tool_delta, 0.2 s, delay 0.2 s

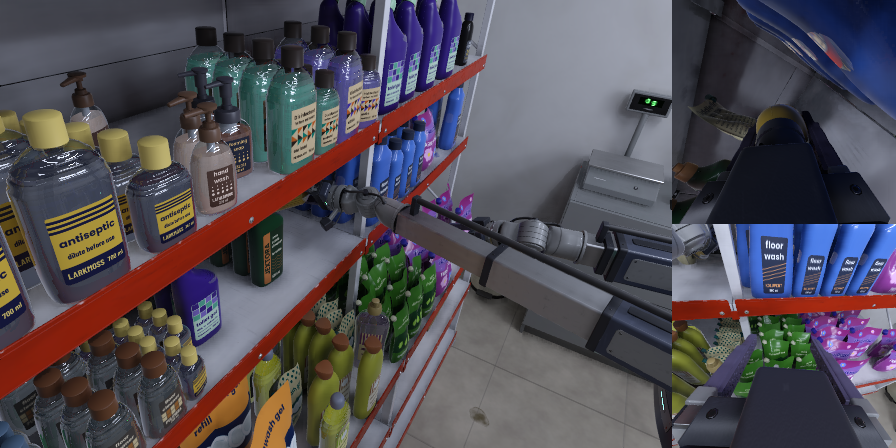R 326 659 1009, -64 42 64, 71 0 71, 80. L -96 597 1077, -89 16 43, 37 82 45, 51. Camera 701, 3 54 84, 100 -6 0

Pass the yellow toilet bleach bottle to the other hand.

R500499500 L501503476497508502490
